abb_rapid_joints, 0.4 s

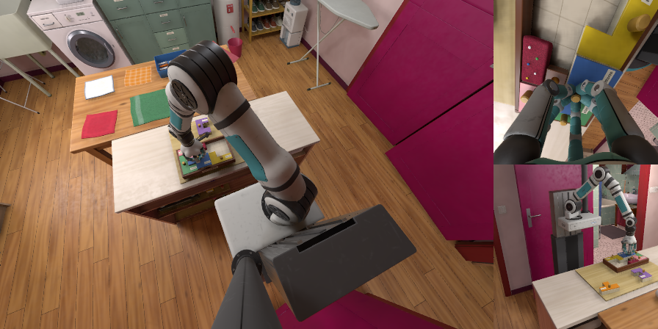R joints -29 39 110 -1 32 -113, 490 241 79, -1 -2 -100, -80 60 0, 10, tips 0 -13 145, 12 -4 146, 8 11 145, -8 10 145, -12 -4 145. Torso joints 745. Base. Camera -1 164 869, 40 -17 -90, -40 -92 0
MoveAbsJ [-29.4,39.5,109.8,-1.0,31.6,-113.1], vmax, fine, tool0;
g_MoveTo 9.9;
Set_thumb [0.0,-13.0,145.1];
Set_index [12.5,-4.1,145.5];
Set_middle [7.9,10.7,145.0];
Set_ring [-7.5,10.1,145.2];
Set_little [-11.9,-3.9,145.1];
Set_torso [744.6];
Set_base [0.0,0.0,0.0];

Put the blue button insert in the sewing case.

MoveAbsJ [-29.6,40.9,109.6,-1.9,30.2,-112.0], vmax, fine, tool0;
g_MoveTo 0.0;
Set_thumb [0.0,1.5,136.0];
Set_index [-9.5,2.9,130.5];
Set_middle [-4.1,-6.3,131.1];
Set_ring [5.5,-6.9,131.2];
Set_little [8.1,1.2,132.1];
Set_base [0.0,0.2,0.0];
